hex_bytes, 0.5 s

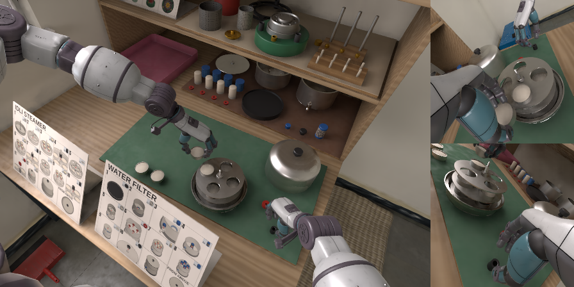R 238 852 346, -1 100 0, -19 0 98, 38, tips 21 29 153, 34 87 154, 9 87 155. L -41 770 591, -1 100 0, -100 -1 8, 46, tips 21 -24 153, 34 -90 155, 9 -91 154. Base. Camera 926, 3 77 63, 100 -3 0

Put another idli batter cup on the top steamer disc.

800800800800800800ACF800800800800800800800800800A2D32A64480E80067DBCE800800800800800800800800800800800800
